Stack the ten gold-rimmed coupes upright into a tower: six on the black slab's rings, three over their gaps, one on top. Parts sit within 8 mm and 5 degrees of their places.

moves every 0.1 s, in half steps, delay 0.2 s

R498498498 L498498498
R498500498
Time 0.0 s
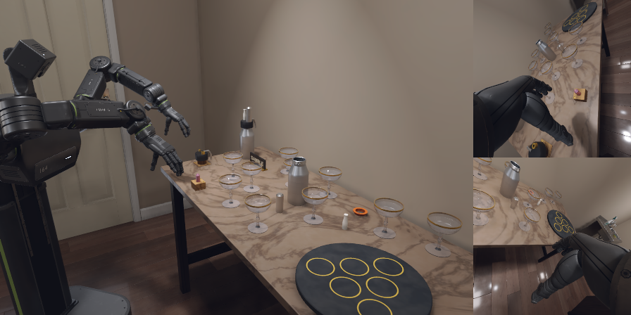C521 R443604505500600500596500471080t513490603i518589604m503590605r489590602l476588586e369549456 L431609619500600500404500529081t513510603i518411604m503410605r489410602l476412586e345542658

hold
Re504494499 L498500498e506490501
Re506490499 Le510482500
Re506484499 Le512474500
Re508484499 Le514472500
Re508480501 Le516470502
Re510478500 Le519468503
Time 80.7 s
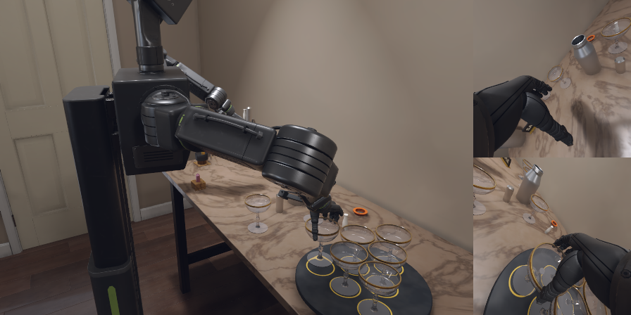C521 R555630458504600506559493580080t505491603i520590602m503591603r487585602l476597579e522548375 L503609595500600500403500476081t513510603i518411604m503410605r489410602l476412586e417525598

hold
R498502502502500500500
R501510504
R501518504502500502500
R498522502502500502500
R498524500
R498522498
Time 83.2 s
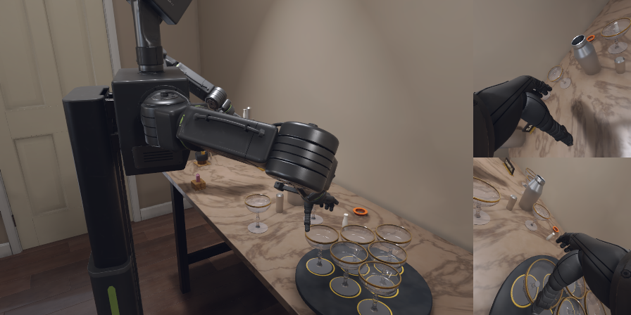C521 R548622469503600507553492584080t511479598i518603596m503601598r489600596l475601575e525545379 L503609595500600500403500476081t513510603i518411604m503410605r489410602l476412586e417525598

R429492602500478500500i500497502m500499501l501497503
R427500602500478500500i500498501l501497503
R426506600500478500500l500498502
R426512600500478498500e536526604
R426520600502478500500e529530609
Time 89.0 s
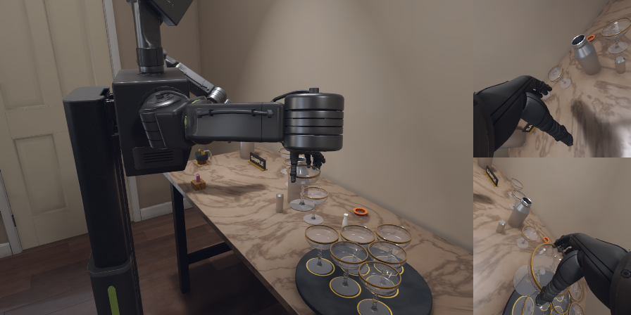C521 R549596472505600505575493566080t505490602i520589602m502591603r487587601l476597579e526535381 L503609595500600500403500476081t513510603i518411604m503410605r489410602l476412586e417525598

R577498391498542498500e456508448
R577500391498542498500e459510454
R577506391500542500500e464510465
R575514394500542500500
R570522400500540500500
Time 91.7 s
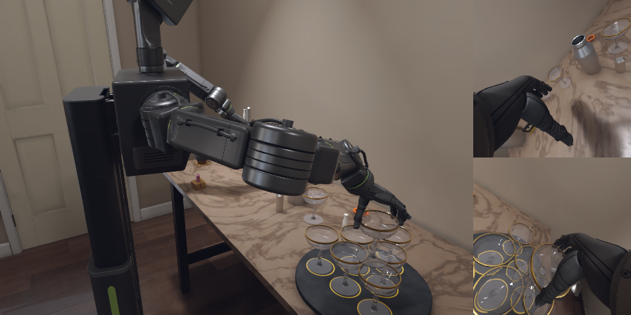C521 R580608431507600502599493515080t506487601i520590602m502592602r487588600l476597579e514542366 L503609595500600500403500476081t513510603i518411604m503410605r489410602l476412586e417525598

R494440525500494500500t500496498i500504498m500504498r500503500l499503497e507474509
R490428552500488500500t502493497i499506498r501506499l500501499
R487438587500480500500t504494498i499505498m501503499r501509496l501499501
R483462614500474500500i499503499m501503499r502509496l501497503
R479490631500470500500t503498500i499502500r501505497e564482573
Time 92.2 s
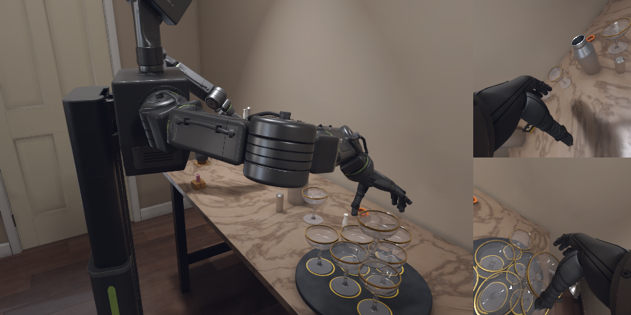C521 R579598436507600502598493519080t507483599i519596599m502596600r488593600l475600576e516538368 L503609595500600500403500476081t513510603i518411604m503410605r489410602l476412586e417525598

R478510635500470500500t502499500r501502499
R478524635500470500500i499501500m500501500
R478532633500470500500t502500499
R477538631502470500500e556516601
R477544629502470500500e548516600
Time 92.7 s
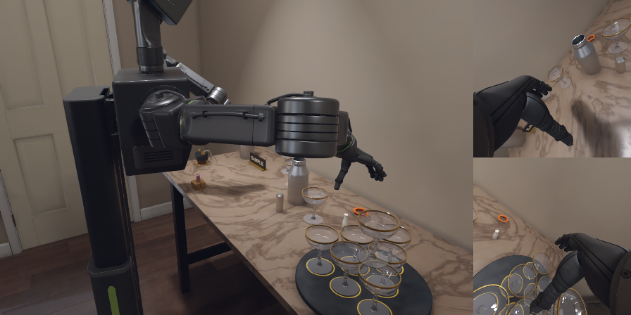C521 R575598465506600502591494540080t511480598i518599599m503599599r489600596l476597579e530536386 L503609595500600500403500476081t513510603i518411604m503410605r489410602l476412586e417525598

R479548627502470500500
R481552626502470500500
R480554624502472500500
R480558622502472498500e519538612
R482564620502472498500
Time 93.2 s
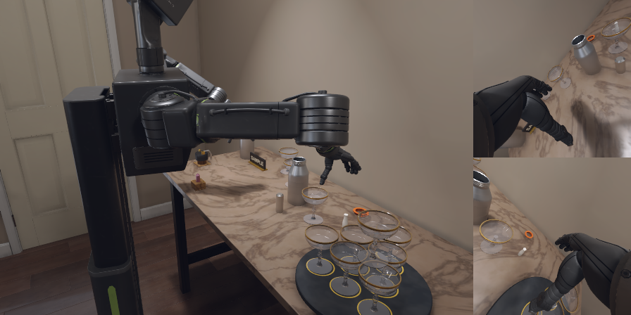C521 R571608494505600504580494560080t512480598i518599598m503599599r489600596l476597579e539542409 L503609595500600500403500476081t513510603i518411604m503410605r489410602l476412586e417525598

R484568618502472498500
R485574612502474500500
R485576603502476500500
R489572585502482498500e480550594
R491560562502486498500e481542574
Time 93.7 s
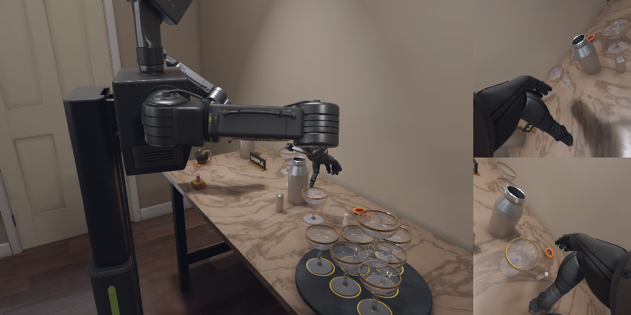C521 R567623520504600505566494575080t512480598i518599598m503599599r489600596l476597579e539552434 L503609595500600500403500476081t513510603i518411604m503410605r489410602l476412586e417525598

R495538535
R498520514
R500506502
hold
hold
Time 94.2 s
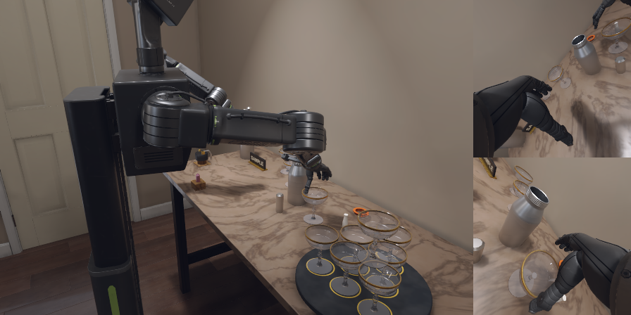C521 R566633532504600505559493580080t512480598i518599598m503599599r489600596l476597579e537558444 L503609595500600500403500476081t513510603i518411604m503410605r489410602l476412586e417525598

hold
R499512496
R501526496
R501538496
R500538498
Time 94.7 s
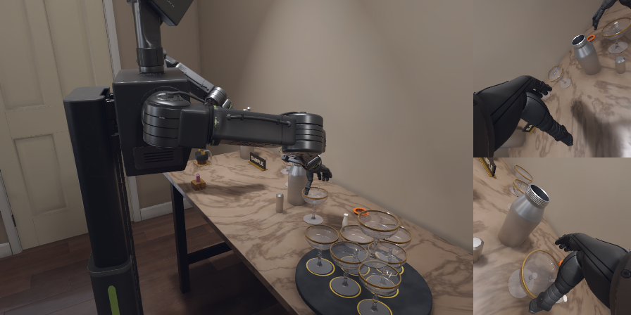C521 R567635532504600506560493580080t512480598i518599598m503599599r489600596l476597579e536560444 L503609595500600500403500476081t513510603i518411604m503410605r489410602l476412586e417525598

R500528498
R498518498
R497508496
hold
hold
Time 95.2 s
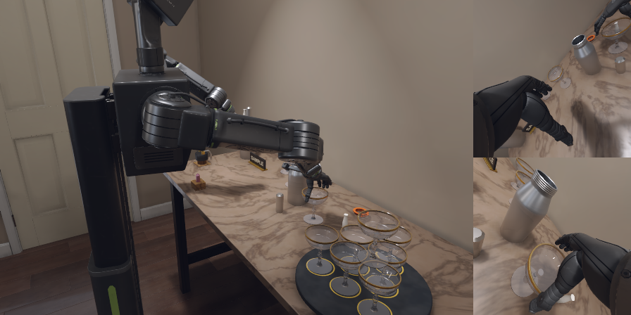C521 R567641532504600506559493580080t512480598i518599598m503599599r489600596l476597579e535564445 L503609595500600500403500476081t513510603i518411604m503410605r489410602l476412586e417525598

hold
Rt496500501i501497502m500497503r500497503
Rt497506503i501491503m500492502r500491503
Rt497512505i501491503m500491502r499491503
Rt495510503i501491503m499491502r498491503
Rt496512504i501491502m499493502r498491502
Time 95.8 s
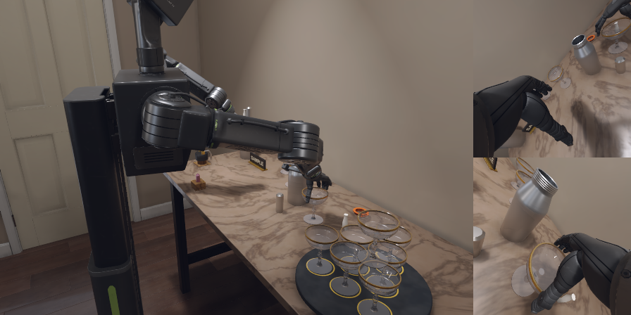C521 R567641531504600506560493580080t509487601i519591602m503591602r489592600l476597579e535564445 L503609595500600500403500476081t513510603i518411604m503410605r489410602l476412586e417525598

Rt497518504i501491502m500494502r499491502
Rt496518504i501491502m500492501r500491502
Rt495518503r500491501
Rt496518503
Rt499519504
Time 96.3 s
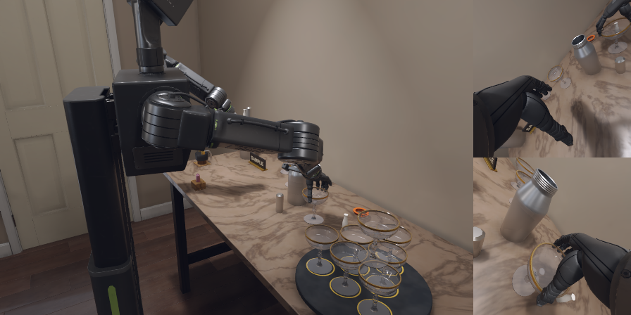C521 R567641531504600505560493580080t503489602i520588602m503589603r487584602l476597579e535564445 L503609595500600500403500476081t513510603i518411604m503410605r489410602l476412586e417525598

Rt501519504
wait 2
R500484498
R499464496
R499428492e516448483
R498398484500502500500e520428473
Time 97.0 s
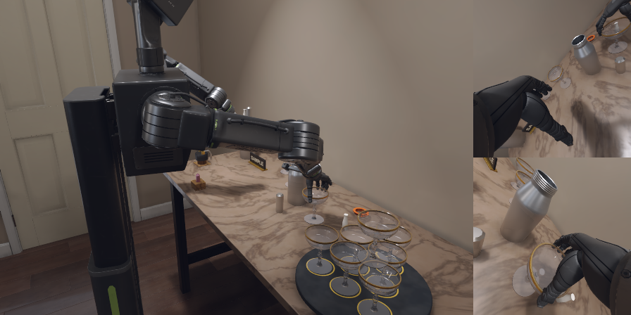C521 R567639531504600505560493580080t503489602i520588603m503589603r487584602l476597579e535563445 L503609595500600500403500476081t513510603i518411604m503410605r489410602l476412586e417525598

R495380470500506500500e522418456
R495374454500510500500e519418440
R498382432500514500500e517424427
R499392413500518502500e509428414
R498414393500522502500e503440400
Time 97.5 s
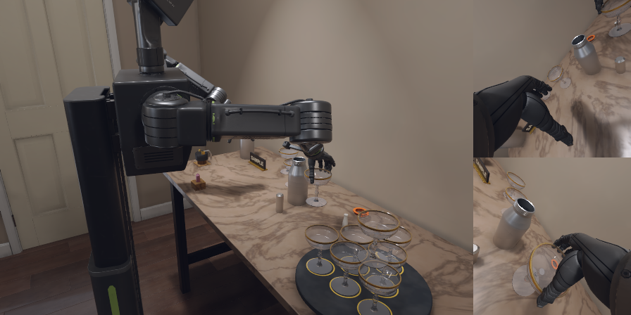C521 R567615525505600506564492577080t503489602i520588603m503589603r487584602l476597579e540546434 L503609595500600500403500476081t513510603i518411604m503410605r489410602l476412586e417525598

R498430381500526502500e494448396
R499446371498528500500
R498458365498530500500
R497466363498530500500
R499476361500530500500e467488390
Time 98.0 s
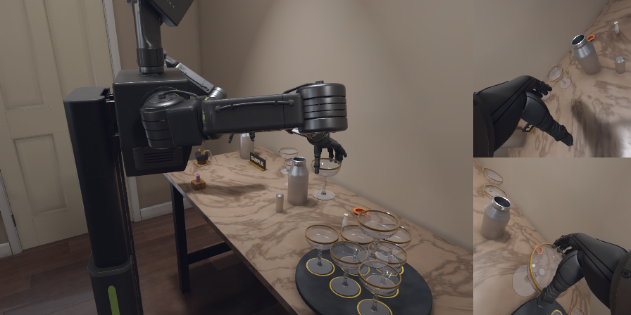C521 R567600499506600505577492563080t503489602i520588603m503589603r487584602l476597579e538536410 L503609595500600500403500476081t513510603i518411604m503410605r489410602l476412586e417525598

R501484360500530500500e459492393
R501492360498530502500e451494392
R501506362498530502500e446506397
R502512366498528500500e443514407
R503522386498524500500e450518425
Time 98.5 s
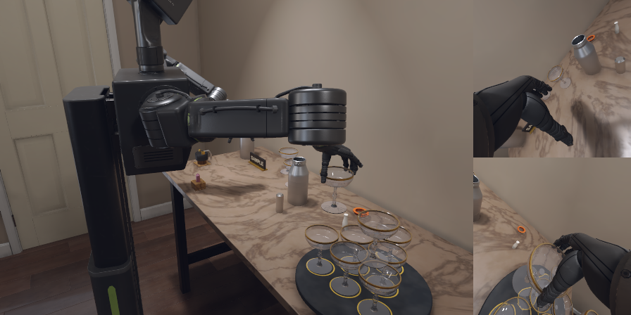C521 R568598467506600504590493542080t503489602i520588603m503589603r487584602l476597579e529535385 L503609595500600500403500476081t513510603i518411604m503410605r489410602l476412586e417525598

R501526413498520500500e461518445
R500522447
R500512476
hold
hold
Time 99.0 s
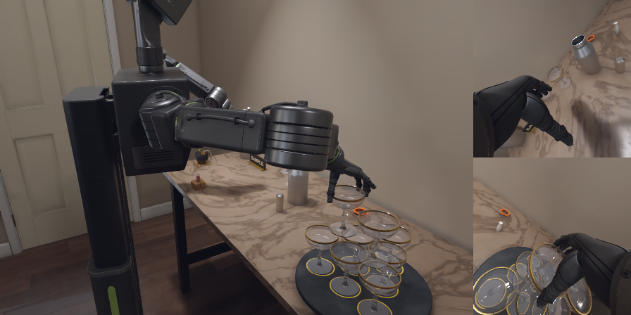C521 R568602452507600502594493532080t503489602i520588603m503589603r487584602l476597579e521538374 L503609595500600500403500476081t513510603i518411604m503410605r489410602l476412586e417525598

R498498498
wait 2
R498510498
R498520498502500500500
R498528498
R498526498
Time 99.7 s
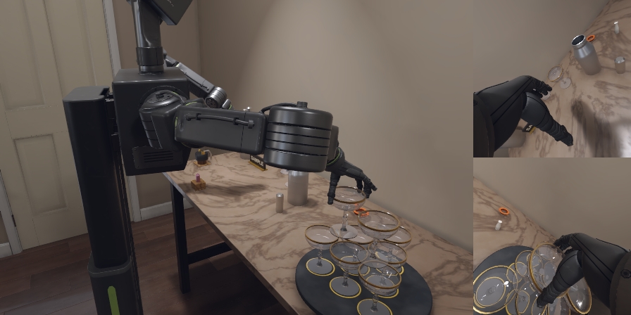C521 R568603452507600502594493532080t503489602i520588603m503589603r487584602l476597579e521539374 L503609595500600500403500476081t513510603i518411604m503410605r489410602l476412586e417525598

R498518498
R498512498
R498506498
hold
hold
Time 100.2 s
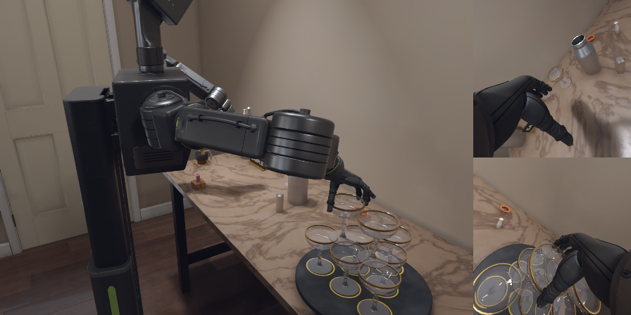C521 R568608452507600503594493532080t503489602i520588603m503589603r487584602l476597579e522541374 L503609595500600500403500476081t513510603i518411604m503410605r489410602l476412586e417525598

hold
Rt500514503i500494501m500494500r500494501
Rt500505501i500498500m500498500r500498500
Rt500499500i500501500m500501500r500501500
R498494498t500499499i500502500m500502499r500502500l500501499
R498480498t500499499i500502500m500502499r500502500l500502498
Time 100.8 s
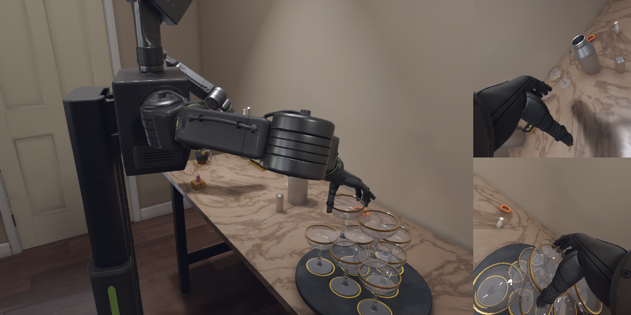C521 R568608452507600503594493532080t504487601i520588602m503590603r487584602l476597579e522541375 L503609595500600500403500476081t513510603i518411604m503410605r489410602l476412586e417525598

R498464502t500499499i500502500m500503498r500502500l500503497
R507446521500496500500t501495498i500505500m500506497r500505500l499503497
R519438544500490500500t504491496i499509496m500511494r501514495l499505494e524464535
R536452575500482500500t506494498i498508495m500509496r502511495e542462560
R546476600500478500500t504497499i498506496m500505499r502508495l500502498
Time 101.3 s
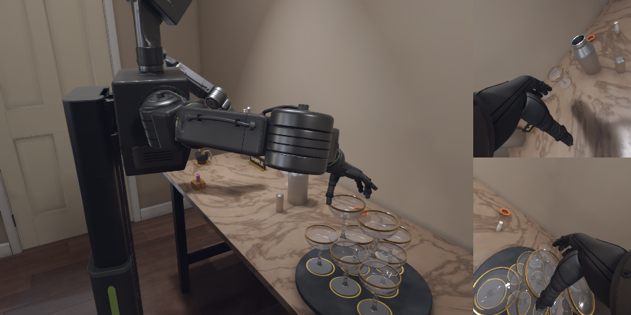C521 R570600455507600503594493534080t505482599i520596601m503597599r487592601l475601575e523538376 L503609595500600500403500476081t513510603i518411604m503410605r489410602l476412586e417525598

R548506616500474500500t504500500i499505496m501500501l501499501
R545528621500474500500t502500500i500504497m501497502l501497503
R536544616500474500500t502500500i500503498l501497504
R530550605502476498500t502500500l501497503e540528603
R521544582502482498500m500500501l501497503
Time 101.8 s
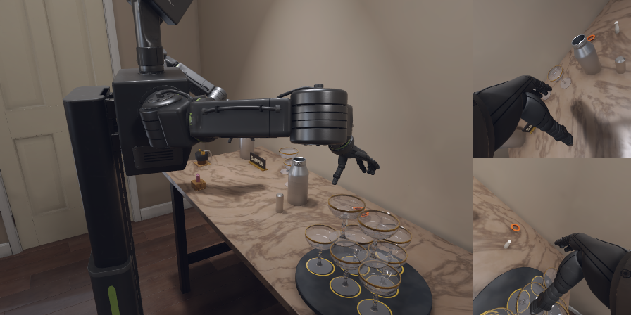C521 R580602480505600503586494551080t511479598i518599600m504600599r489600596l475601574e535536397 L503609595500600500403500476081t513510603i518411604m503410605r489410602l476412586e417525598

R515534558502488498500l501497503
R507520531i500503498
R502510512502496498500
hold
R497500496
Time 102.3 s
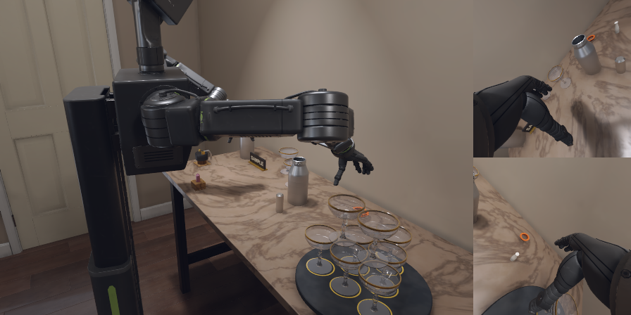C521 R583608492506600504581493559080t513479598i518598600m504600600r489600596l476597578e539540409 L503609595500600500403500476081t513510603i518411604m503410605r489410602l476412586e417525598

hold
hold
B501504502
B503512505
B506522509
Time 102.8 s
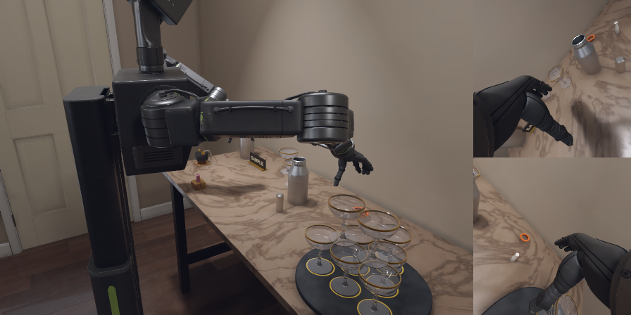C521 R583608493506600504580493559080t513479598i518598600m504600600r489600596l477597578e539540410 L502609596500600500403500476081t513510603i518411604m503410605r489410602l476412586e417525599

B508530512
B509538515
B511545518
B512550521
B513555522
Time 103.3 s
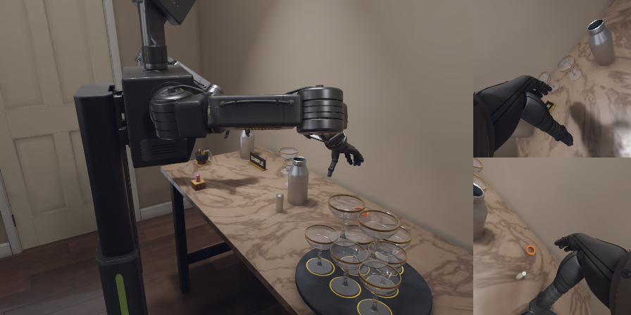C521 R582609518506600505577493563080t513479598i518598600m504600600r489600596l477597578e541540433 L496609617500600500404500471081t513510603i518411604m503410605r489410602l476412586e410525616

B514559524
B515561525
B515562525
B515561525
B514560525
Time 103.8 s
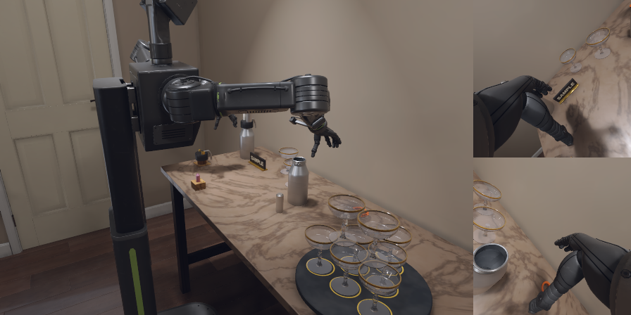C521 R576608564505600505571493570080t513479598i518598600m504600600r489600596l477597578e543540475 L482609655500600500407500462081t513510603i518411604m503410605r489410602l476412586e396525646

B514557524
B513553521
B511547519
B510541517
B509534514
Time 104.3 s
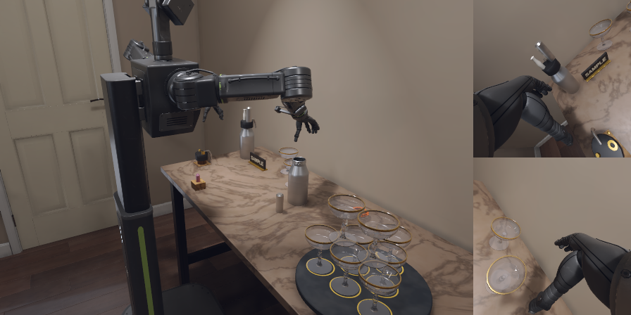C521 R565608610505600505565493576080t513479598i518598600m504600600r489600596l477597578e542540515 L463609692500600499411500454081t513510603i518411604m503410605r489410602l476412586e381525672

B507526510
B504517507
B502508504
hold
hold
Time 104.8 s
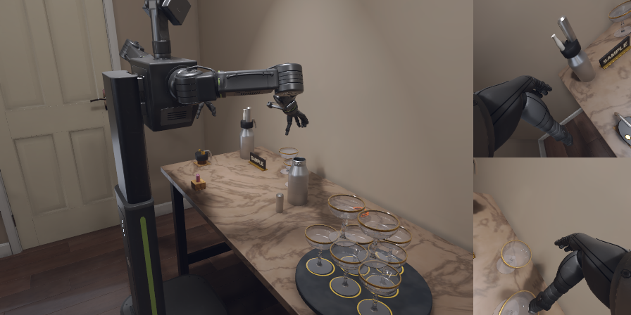C521 R561608624505600505562493578080t513479598i518598600m504600600r489600596l477597578e540540532 L457609703500600500413500452081t513510603i518411604m503410605r489410602l476412586e374525683

hold
hold
hold
hold
hold
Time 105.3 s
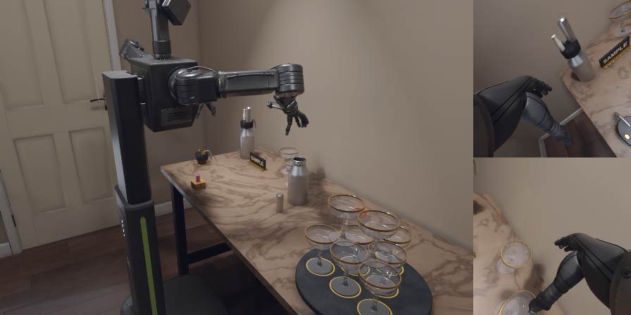C521 R561608624505600505563493578080t513479598i518598600m504600600r489600596l477597578e540540532 L457609703500600500413500452081t513510603i518411604m503410605r489410602l476412586e374525683

hold
hold
hold
hold
R498512510500498500500
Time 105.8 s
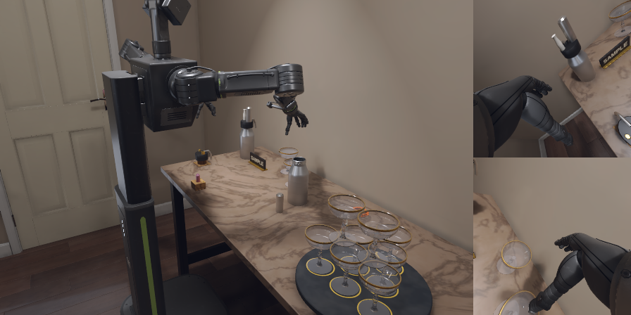C521 R561608624505600506563493578080t513479598i518598600m504600600r489600596l477597578e540540532 L457609703500600500413500452081t513510603i518411604m503410605r489410602l476412586e374525683

R496528525500494500500
R491550546500490500500
R489568562500488500500
R487582573502486500500
R487588573502488500500e475558589
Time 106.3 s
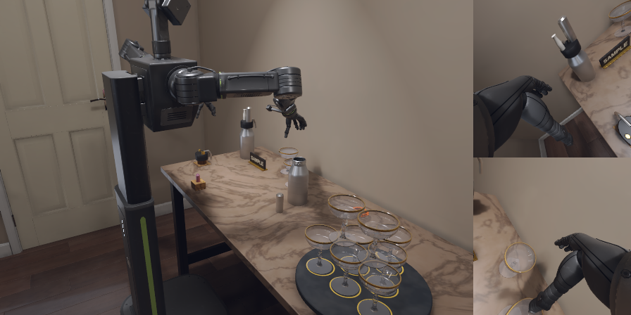C521 R560618633504600505558494581080t513479598i518598600m504600600r489600596l477597578e539545540 L457609703500600500413500452081t513510603i518411604m503410605r489410602l476412586e374525683

R489580558502490498500e473554575
R492564542502492498500
R495540523
R497520509
hold
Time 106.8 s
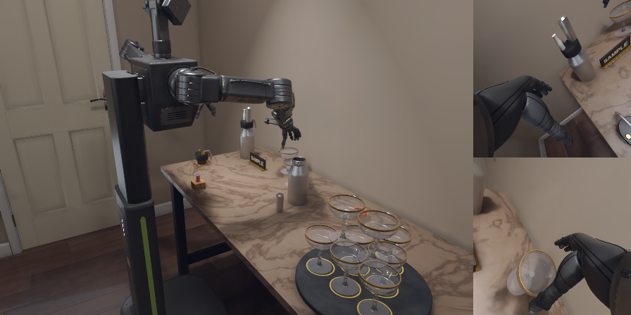C521 R558632644504600506552493585080t513479598i518598600m504600600r489600596l477597578e534556554 L457609703500600500413500452081t513510603i518411604m503410605r489410602l476412586e374525683

hold
hold
R498514498
R500528498
R500538498
R499536496
